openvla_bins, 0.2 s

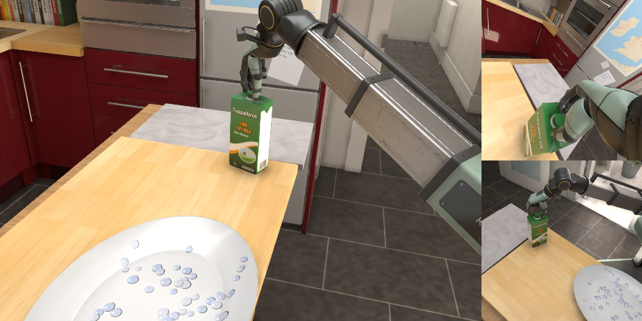R 28 -172 1090, -5 88 46, -28 -46 84, 38, tips 15 20 124, 24 73 125, 7 73 125, -10 41 66. Camera 612, 4 -88 -48

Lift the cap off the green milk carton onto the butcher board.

128 128 128 125 201 167 101 128 128 128 128 128 128 128 128 128 128 128 128
